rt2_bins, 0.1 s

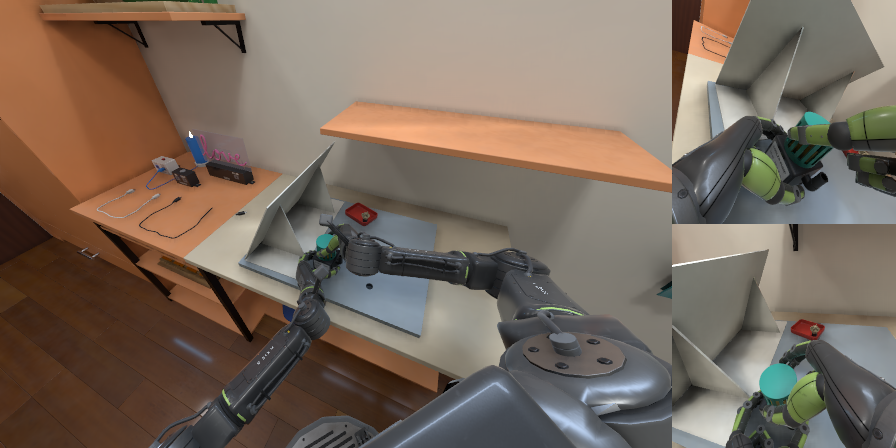R 515 -203 120, 52 41 -75, 63 -77 2, 65, tips 19 7 124, 25 87 126, 6 86 125, -10 42 57, -22 41 52. L 508 -187 54, 46 -78 -42, -86 -51 0, 75, tips 16 -3 124, 24 -93 125, 6 -92 126, -10 -42 57, -22 -41 51. Base. Head -25 42. Camera 98 -38 608, 67 -31 -67, -42 -91 0

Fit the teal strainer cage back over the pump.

0 126 126 133 128 128 130 5 127 129 128 128 128 128 128 128 128 128 128 130 128 128 129 128 128 128 128 128 128 3 128 126 129 128 129 128 128 130 128 128 129 129 128 128 130 128 128 128 128 128
